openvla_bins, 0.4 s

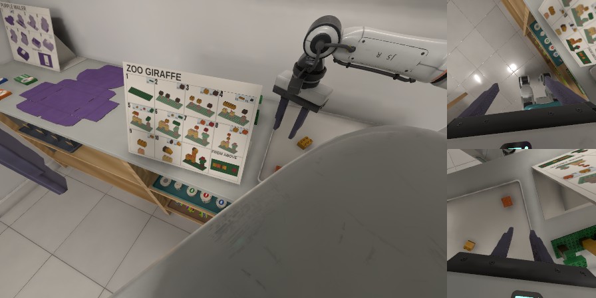R 195 -61 537, 0 61 79, -71 -56 43, 45. L -277 78 196, 0 62 78, 80 -47 37, 128. Base. Head -37 52. Camera 497, 0 -62 -78

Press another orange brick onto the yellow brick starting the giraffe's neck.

126 176 116 129 93 84 90 128 128 128 128 128 128 255 128 128 128 128 128
